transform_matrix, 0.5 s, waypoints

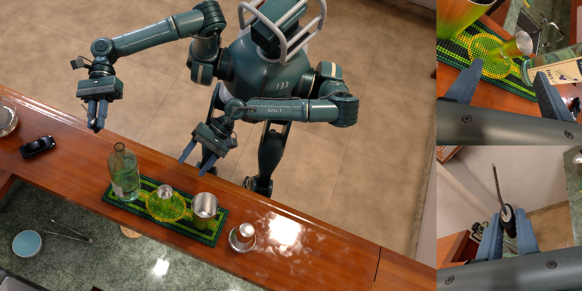R 522 -408 1369, 96 21 -18, 13 -91 -39, 17. L 487 -156 1197, 72 -40 -57, -7 -85 51, 65. Base. Camera 1052 -77 2335, -50 -1 -87, -21 97 11
right matrix: 0.246 0.126 0.961 0.522 -0.350 -0.913 0.209 -0.408 0.904 -0.387 -0.181 1.369; gripper: 0.017
left matrix: 0.694 -0.070 0.717 0.487 0.328 -0.855 -0.402 -0.156 0.641 0.514 -0.570 1.197; gripper: 0.065
base: 0.000 0.000 0.000

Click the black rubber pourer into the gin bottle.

right matrix: 0.375 0.480 0.793 0.502 0.127 -0.874 0.469 -0.368 0.918 -0.075 -0.389 1.386; gripper: 0.012
left matrix: 0.498 -0.418 0.760 0.516 -0.099 -0.898 -0.429 -0.177 0.861 0.139 -0.489 1.164
